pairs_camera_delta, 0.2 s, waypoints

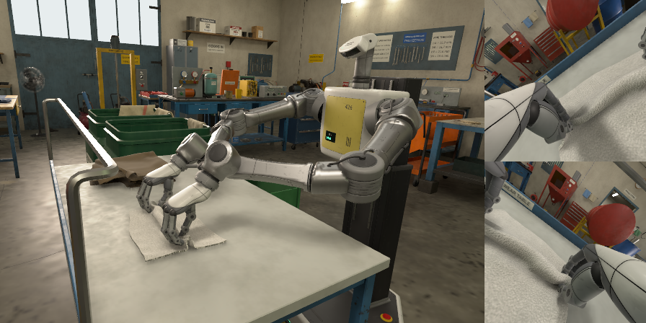R -278 146 1009, -19 97 17, -82 -6 -57, 11, tips 18 43 131, 25 69 134, 6 70 135, -12 67 132. L -163 193 821, -7 97 25, 84 -8 54, 2, tips 18 -45 132, 18 -63 136, 5 -61 135, -11 -56 131. Base. Camera 1236, 4 -96 -26

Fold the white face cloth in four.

R: position x=+3 y=+4 z=+3 rotation rx=-0.2 ry=-0.1 rz=+0.0 grip=-11 thumb thumb_x=+1 thumb_y=+18 thumb_z=-8 index index_x=-2 index_y=-16 index_z=-5 middle middle_x=+0 middle_y=-9 middle_z=-3 ring ring_x=+0 ring_y=-2 ring_z=+0 | L: position x=+0 y=+0 z=+0 grip=-2 thumb thumb_x=+4 thumb_y=-31 thumb_z=-16 index index_x=+4 index_y=+23 index_z=-10 middle middle_x=+1 middle_y=+10 middle_z=-5 ring ring_x=+0 ring_y=+0 ring_z=+0 | base forward=+0 left=+0 turn_left=+0.0
